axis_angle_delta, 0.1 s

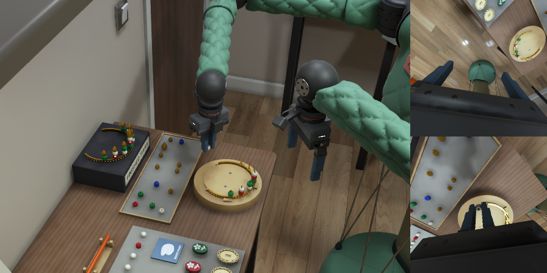R 712 -154 901, 1 0 -100, -94 -34 0, 14. L 608 206 1120, 0 0 -100, 0 -100 0, 110. Base. Camera 1145 1067 1948, -26 -74 -62, -95 31 3

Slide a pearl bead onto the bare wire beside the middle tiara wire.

right position: -3.8 3.6 1.1; rotation: 0.09 0.15 -0.98 2.6; gripper: 1.0
left position: 0.0 0.0 0.0
base: 0.0 0.0 0.0
